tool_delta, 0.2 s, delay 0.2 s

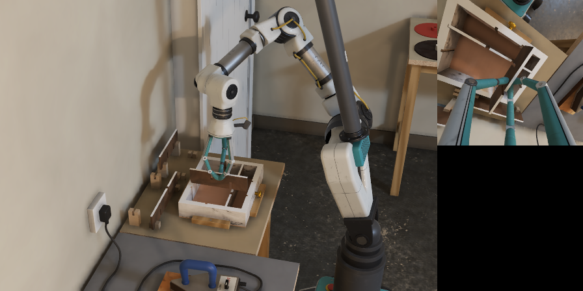R -3 1173 1675, -4 99 -15, -24 -15 -96, 0, tips 0 -9 197, 2 3 199, -4 3 199. Camera 2112, 0 53 85, 100 0 0

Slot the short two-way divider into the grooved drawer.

R502497513493500497572t500536482i453471464m547472466
